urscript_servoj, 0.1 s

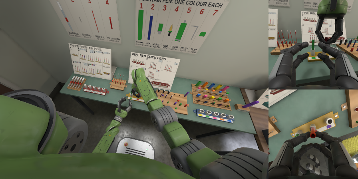R joints -33 13 46 30 145 109 -70, 506 77 80, -1 0 -100, -38 -92 1, 8, tips 18 -12 146, 18 12 147, -18 7 144, -18 -7 144. L joints -5 -40 22 73 -17 39 85, 431 149 77, 99 -16 -2, -16 -99 0, 26, tips 18 21 147, 18 -21 147, -18 -21 147, -18 21 147. Torso joints 799. Base. Camera 98 16 832, 51 11 -85, 22 -98 0
servoj([-0.5727, 0.2319, 0.8106, 0.5222, 2.5261, 1.9099, -1.2198]) # right
rq_move(238) # right
set_thumb([0.018, -0.012, 0.146]) # right
set_index([0.018, 0.012, 0.147]) # right
set_middle([-0.018, 0.007, 0.144]) # right
set_ring([-0.018, -0.007, 0.144]) # right
servoj([-0.0944, -0.7009, 0.3802, 1.2826, -0.2884, 0.6859, 1.4865]) # left
rq_move(203) # left
set_thumb([0.018, 0.021, 0.147]) # left
set_index([0.018, -0.021, 0.147]) # left
set_middle([-0.018, -0.021, 0.147]) # left
set_ring([-0.018, 0.021, 0.147]) # left
set_torso([0.799])
set_base([0.000, 0.000, 0.0000])

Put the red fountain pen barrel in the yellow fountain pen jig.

servoj([-0.5727, 0.2316, 0.7870, 0.5276, 2.5414, 1.8787, -1.2043]) # right
rq_move(255) # right
set_thumb([0.018, -0.006, 0.143]) # right
set_index([0.018, 0.002, 0.143]) # right
set_middle([-0.018, 0.005, 0.143]) # right
set_ring([-0.018, -0.005, 0.143]) # right
servoj([-0.0948, -0.7014, 0.3799, 1.2830, -0.2882, 0.6871, 1.4855]) # left
set_thumb([0.018, 0.021, 0.146]) # left
set_base([0.000, 0.000, -0.0002])
